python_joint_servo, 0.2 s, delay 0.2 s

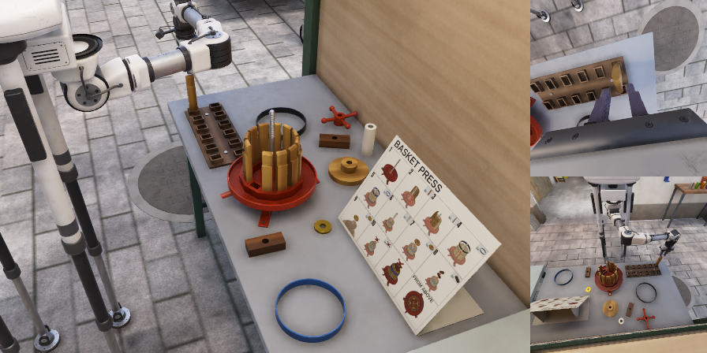R joints -6 90 -91 92 91 -88 -82, 581 433 935, -1 0 -100, 1 100 0, 30. Torso joints 685. Base. Camera 292 -1204 1798, 25 72 -64, 94 -34 -1
arm.servo_j([-0.101, 1.577, -1.595, 1.602, 1.583, -1.543, -1.433])
arm.gripper.move(0.030)
torso.move(0.685)
base.move(0.000, 0.000, 0.000)

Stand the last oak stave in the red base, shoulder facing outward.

arm.servo_j([-0.101, 1.537, -1.624, 1.601, 1.541, -1.516, -1.447])
